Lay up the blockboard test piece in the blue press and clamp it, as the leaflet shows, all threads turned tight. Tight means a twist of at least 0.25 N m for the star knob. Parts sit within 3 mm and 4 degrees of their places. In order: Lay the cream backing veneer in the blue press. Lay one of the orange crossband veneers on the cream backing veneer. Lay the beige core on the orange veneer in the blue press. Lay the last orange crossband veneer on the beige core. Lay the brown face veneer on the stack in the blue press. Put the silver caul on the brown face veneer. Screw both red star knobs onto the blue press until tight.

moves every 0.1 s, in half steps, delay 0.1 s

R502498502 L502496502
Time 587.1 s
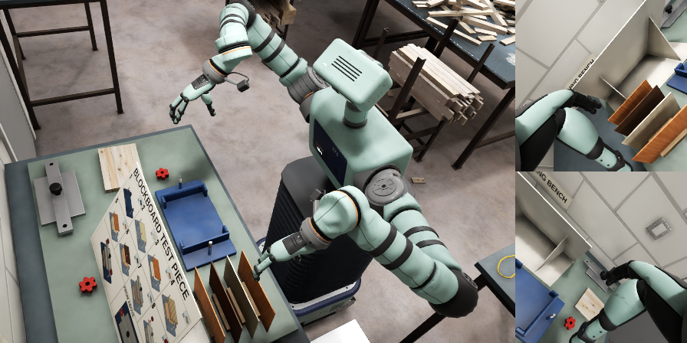C548 R477671446500600500408500460080t513490603i518589604m503590605e502641529 L529685351500600500592500540081t513510603i518411604m503410605e614671335

L490490503506494502500
L474480505514486501500
L448468507528474502500
L422454506542462506500
L406444509552454507500
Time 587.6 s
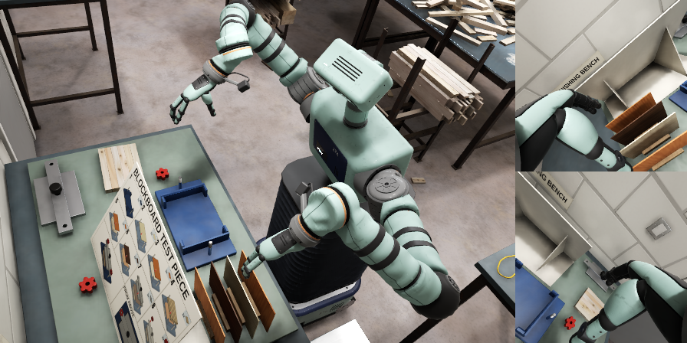C548 R477671445500600500408500460080t513490603i518589604m503590605e502641529 L520680352497599517585493553081t513510603i518411604m503410605e605672334

R500496504 L400440511556448507500
L395448514558444507500
L391460514561442509500
L387476516563442511500
L385492516565440510500
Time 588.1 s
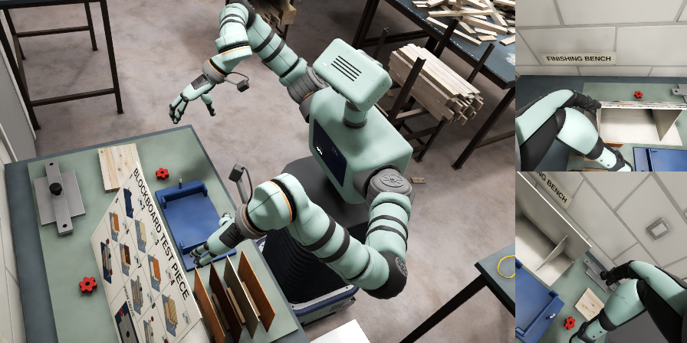C548 R476671446500600500408500460080t513490603i518589604m503590605e502641529 L490667356472575560552459575081t513510603i518411604m503410605e578668341

R502498502 L387502516563442509500
L395506516559446509500
L415506515548454507500
L443504511532466506500
L468500506518480505500
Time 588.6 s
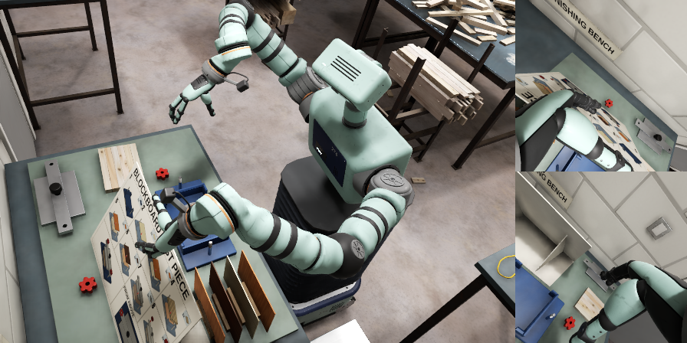C548 R476671446500600500408500460080t513490603i518589604m503590605e502641529 L461667360438537569521423561081t513510603i518411604m503410605e560669351

hold
hold
hold
hold
hold
L504494504
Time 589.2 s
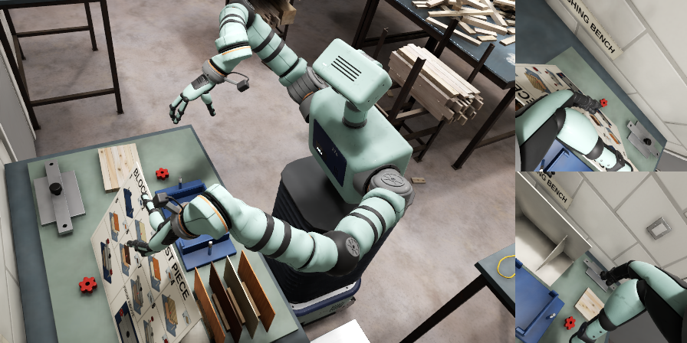C548 R477671446500600500408500460080t513490603i518589604m503590605e502641529 L458667360433533567519421558081t513510603i518411604m503410605e558670352

hold
hold
L506498502m500501500
L516502501496504500500t500494501i500506501m500506500
L530504498490510499500t500489501i500511501m500512500
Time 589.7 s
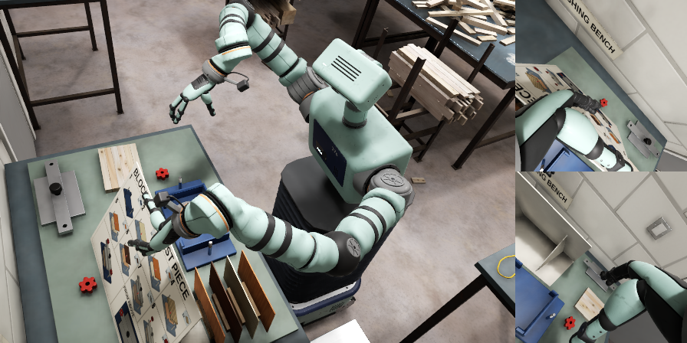C548 R476671446500600500408500460080t513490603i518589604m503590605e502641529 L459667361433533567519421558081t513510603i518411604m503411605e558670352

L550508495480516497500t500489501i500512501m500512500
L568516494470524498500t500488500i500511500m500512500
L580522494458534496500t500489500i500511500m500512500
L586528493450542493500t500488500i500511500m500512500
L588534495448546493500t500487500i500511500m500512500
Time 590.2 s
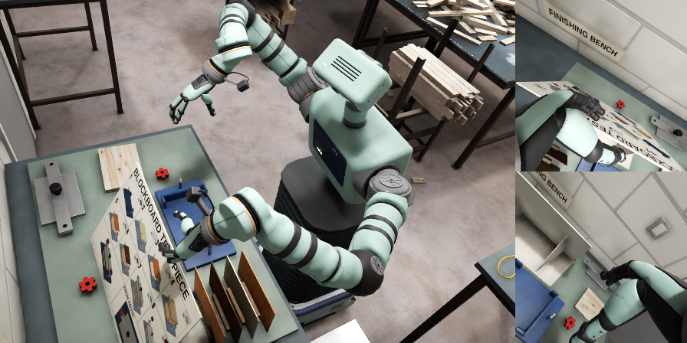C548 R477671446500600500408500460080t513490603i518589604m503590605e502641529 L476673359450554567532439573052t513493605i518429606m504429605e569672344

L586538497448544493500t500489500i500512500m500512500
L584544497448544493500t500490500i500511500m500510500
L580550498450544493500t500495500i500506500m500505500e553522479
L576556498450542493500t500497500i500504500m500503500
L570564500450542493500t500500499m500501500
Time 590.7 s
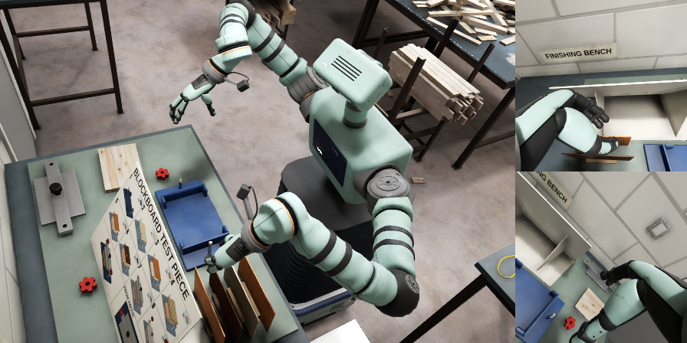C548 R477671446500600500408500460080t513490603i518589604m503590605e502641529 L499687357478586547561475575024t513480605i518444606m504443605e587676336

L558572503450542493500t500494498i500505498m500503499
L546578503452540493500t500498500i500500499m500501500
L534576504456536492500t500496499i500503499m500502499
L522568505462532494500t501491498i500505499m500503499
L514548503474524495500t501484495i499510497m500505498
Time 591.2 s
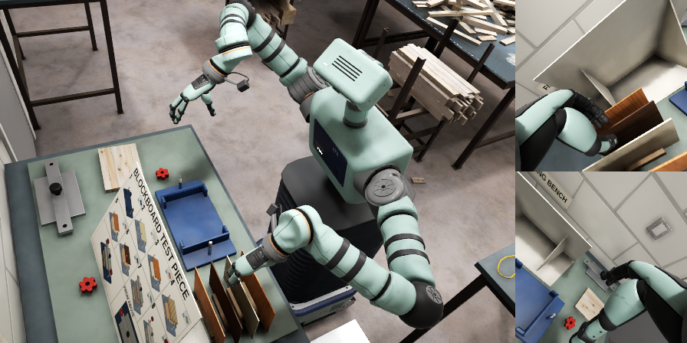C548 R477671446500600500408500460080t513490603i518589604m503590605e502641529 L513709356493599508585501553017t513476604i518447604m504446605e601682332

L510530503484514497500t501488497i500508498
L506514504492506498500t499507502i500493502m500497501
Lt499512504
hold
hold
